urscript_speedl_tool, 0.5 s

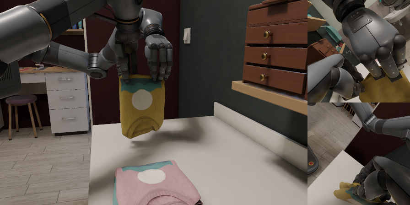R -83 95 692, 7 99 -14, -16 15 98, 2, tips 15 36 124, 24 54 126, 6 56 125, -13 48 121. L 5 94 709, 2 97 -25, -29 24 93, 1, tips 17 -36 123, 24 -53 126, 6 -53 126, -13 -47 121. Base. Camera 310, 0 24 97, 100 1 0

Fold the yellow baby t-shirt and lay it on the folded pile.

speedl(in_tool([0.032, 0.010, -0.003, 0.00, 0.00, 0.00]), a=5) # right
rq_move(255) # right
set_thumb([0.000, 0.000, 0.000]) # right
set_index([0.000, 0.000, 0.000]) # right
set_middle([0.000, 0.000, 0.000]) # right
set_ring([0.000, 0.000, 0.000]) # right
speedl(in_tool([0.031, 0.014, -0.002, 0.00, 0.00, 0.00]), a=5) # left
rq_move(255) # left
set_thumb([0.000, 0.000, 0.000]) # left
set_index([0.000, 0.000, 0.000]) # left
set_middle([0.000, 0.000, 0.000]) # left
set_ring([0.000, 0.000, 0.000]) # left
set_base([0.029, 0.000, 0.000])
